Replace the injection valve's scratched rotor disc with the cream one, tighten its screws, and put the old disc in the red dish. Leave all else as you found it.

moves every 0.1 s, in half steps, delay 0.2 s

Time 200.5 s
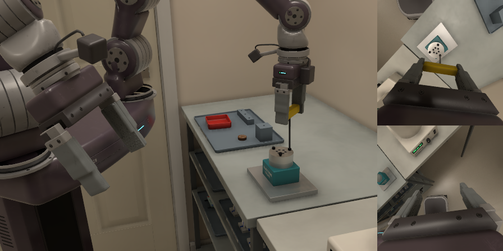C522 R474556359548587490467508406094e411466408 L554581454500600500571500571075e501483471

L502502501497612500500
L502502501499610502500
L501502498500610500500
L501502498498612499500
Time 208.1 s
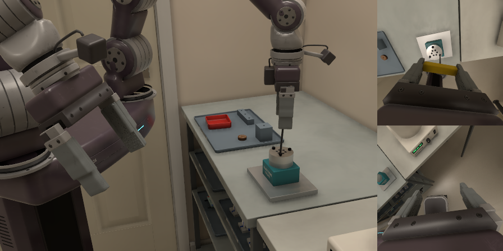C522 R474556359548587490467508406094e411466408 L549580447500600500484500401075e498482469

L500484500
L499468502500492500500
L496470505500454500500
L496482509501414498500
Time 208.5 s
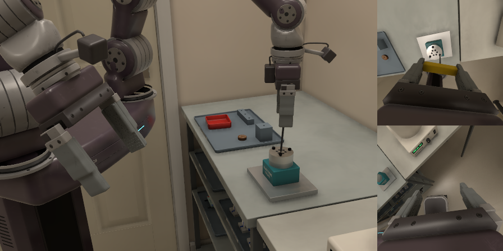C522 R474556359548587490467508406094e411466408 L549578447500600500485500401075e497481469

L493492513503398500500
L494496515502396501500
L494498515500394500500
L495500514500394500500
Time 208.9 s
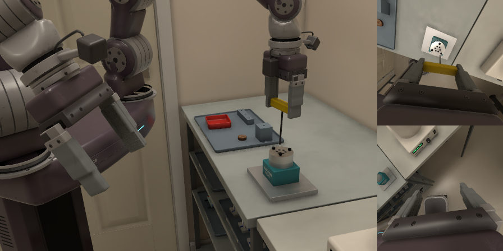C522 R474556359548587490467508406094e411466408 L548574449500600500547500412075e495479470

L495500514502394501500
L495500514502394501500
L493500513503394500500
L493500513503396500500
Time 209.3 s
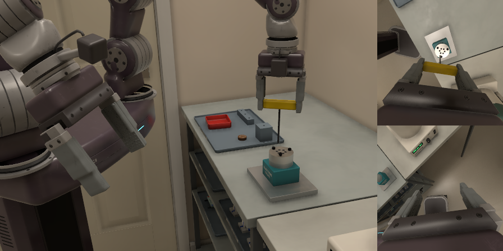C522 R474556359548587490467508406094e411466408 L547575452500600500597500474075e494479472

L495500514500396500500
L495500514500394500500
L495500514502392501500
L495500514502394501500
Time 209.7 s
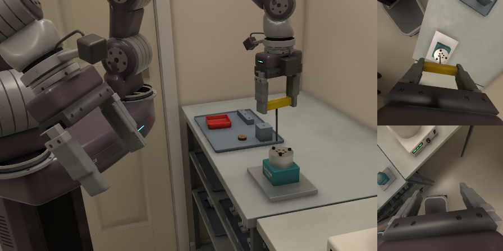C522 R474556359548587490467508406094e411466408 L547575455500600500585500553075e493478473

L493500513501394498500
L493500513501396498500
L495498514500396500500
L495500514500394500500
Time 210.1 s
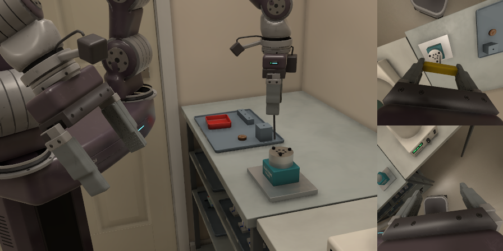C522 R474556359548587490467508406094e411466408 L546575458500600500519500598075e492478474

L495500514502392501500
L496500512502392501500
L496500512501394498500
L493500513501394498500
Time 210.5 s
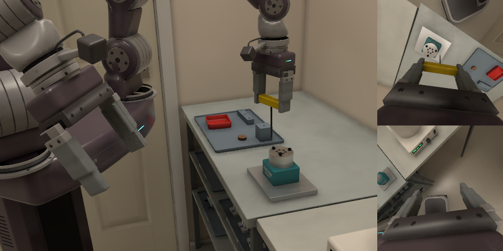C522 R474556359548587490467508406094e411466408 L545576461500600500441500581075e492477476

L493500513500394500500
L495500514502396501500
L495498514502396501500
L495498511501402498500
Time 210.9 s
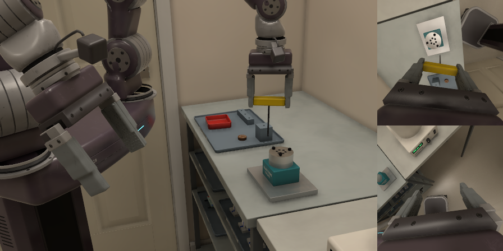C522 R474556359548587490467508406094e411466408 L544576463500600500402500522075e491477477

L497500508501438498500
hold
hold
L498498499500500500500
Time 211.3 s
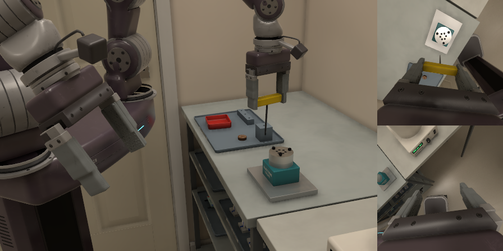C522 R474556359548587490467508406094e411466408 L543576466500600500410500457075e490476478

hold
L499498494
L510498463
L519500430
L524500416
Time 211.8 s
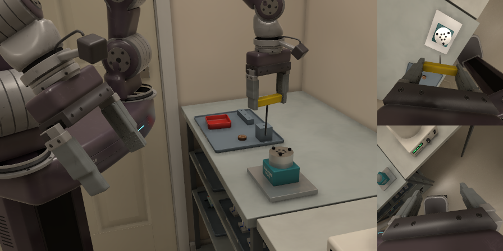C522 R474556359548587490467508406094e411466408 L543576465500600500410500456075e490476477

L522502418
L512506449
L504508484
L500504500
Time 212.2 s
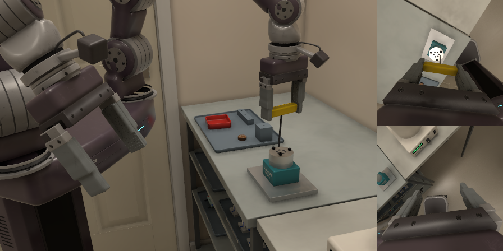C522 R474556359548587490467508406094e411466408 L548577447500600501410500456075e496480470

hold
hold
hold
L497500500
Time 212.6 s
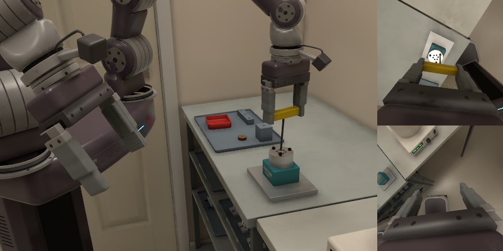C522 R474556359548587490467508406094e411466408 L549578446500600500410500456075e497481468

L497502500
L499504502
L499506502
L500506500
L498506499
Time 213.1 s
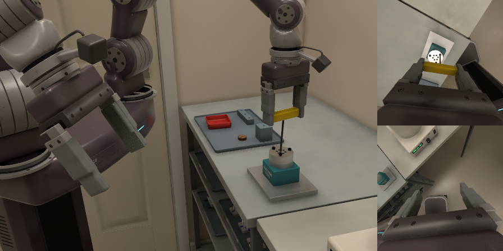C522 R474556359548587490467508406094e411466408 L549579446500600500410500456075e497481468

hold
hold
L500502500
hold
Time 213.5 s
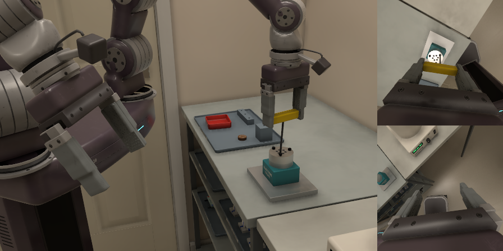C522 R474556359548587490467508406094e411466408 L548580446500600500410500456075e497482468

L500502500500508500500
L498500499500548500500
L497500498497592500500
L494500498497612500500
L494502498497614500500
L494502501497614500500
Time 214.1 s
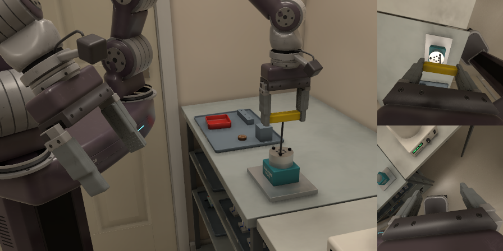C522 R474556359548587490467508406094e411466408 L548580446500600500400500492075e497482468

L494502501497614500500
L496500502497614500500
L496500502499614502500
L498502503499616502500
